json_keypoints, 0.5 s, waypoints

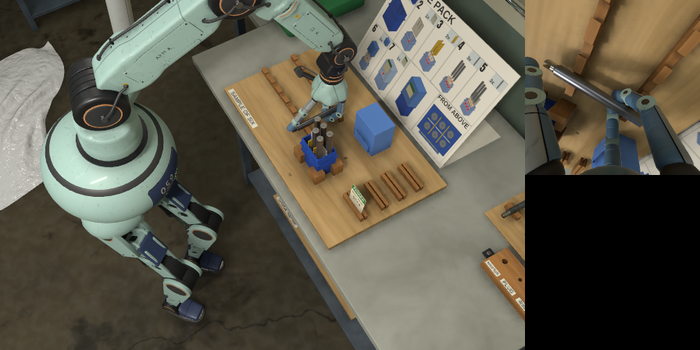R 394 302 832, -6 -7 -100, 68 73 -9, 63, tips 0 -105 134, 6 4 146, -6 3 146. Base. Camera 619 -593 2067, -22 47 -86, 94 34 -6
{"arm": {"points": [400.8, 310.5, 951.2, 365.7, 272.3, 835.3, 422.1, 332.7, 828.1], "thumb": [0.0, -104.9, 134.0], "index": [5.8, 3.5, 146.0], "middle": [-5.9, 3.4, 146.0]}, "base": [0.0, 0.0, 0.000]}

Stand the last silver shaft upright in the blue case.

{"arm": {"points": [422.9, 335.0, 969.2, 370.3, 278.0, 867.8, 427.0, 338.7, 841.7], "thumb": [0.0, -104.8, 134.0], "index": [9.1, 5.3, 147.0], "middle": [-8.2, 4.5, 147.0]}, "base": [-0.6, 0.6, 0.000]}
